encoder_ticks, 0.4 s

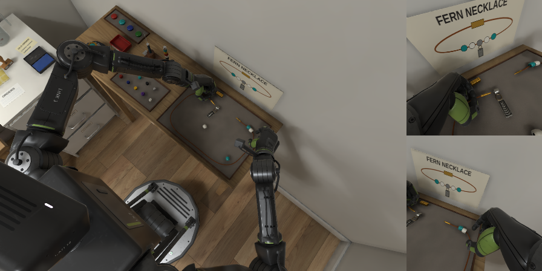R joints 46 45 -47 106 43 -59 55, 563 -156 959, 14 38 -91, 99 0 15, 14, tips 15 26 124, 15 67 125, 6 43 75, -10 40 66, -22 39 60. L joints 93 33 -117 82 86 -26 56, 593 91 908, -13 -41 -90, -99 14 8, 0, tips 18 -39 106, 19 -51 107, 7 -44 67, -10 -41 59, -22 -41 54. Torso joints 443. Base. Camera 244 -186 1795, 23 20 -95, 65 -76 -1
2574,2561,1516,3251,2543,1377,2671,14,15,26,124,15,67,125,6,43,75,-10,40,66,-22,39,60,3110,2428,713,2982,3031,1754,2682,0,18,-39,106,19,-51,107,7,-44,67,-10,-41,59,-22,-41,54,443,0,0,2048

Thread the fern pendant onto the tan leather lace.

2574,2561,1516,3251,2543,1377,2670,15,15,26,124,15,67,125,6,44,74,-10,40,67,-21,39,60,3115,2415,694,3006,2916,1754,2843,0,18,-41,104,19,-48,106,7,-44,66,-11,-42,59,-21,-41,54,443,0,0,2048
